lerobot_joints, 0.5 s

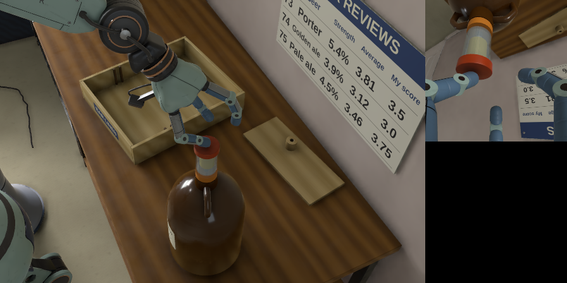R joints 27 -4 116 -12 29 -36, 420 -248 387, 42 -38 -82, 88 39 27, 59, tips 0 -33 144, 35 20 146, -34 20 146. Torso joints 285. Base. Camera 74 -729 1042, 38 53 -76, 83 -56 2
{"j1.pos": 26.7, "j2.pos": -4.4, "j3.pos": 116.2, "j4.pos": -12.4, "j5.pos": 29.0, "j6.pos": -36.0, "grip.pos": 42, "thumb_x.pos": 0.0, "thumb_y.pos": -33.3, "thumb_z.pos": 143.7, "index_x.pos": 34.7, "index_y.pos": 20.1, "index_z.pos": 146.5, "middle_x.pos": -34.0, "middle_y.pos": 19.6, "middle_z.pos": 146.4, "t1.pos": 284.6, "forward.pos": 0.0, "left.pos": 0.0, "turn_left.pos": 0.0}

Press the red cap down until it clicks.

{"j1.pos": 27.1, "j2.pos": -4.1, "j3.pos": 116.3, "j4.pos": -9.3, "j5.pos": 28.1, "j6.pos": -38.2, "grip.pos": 44, "thumb_x.pos": 0.0, "thumb_y.pos": -39.3, "thumb_z.pos": 146.3, "index_x.pos": 34.8, "index_y.pos": 19.8, "index_z.pos": 146.5, "middle_x.pos": -33.8, "middle_y.pos": 19.3, "middle_z.pos": 146.4, "t1.pos": 283.5, "forward.pos": 0.1, "left.pos": 0.0, "turn_left.pos": 0.0}
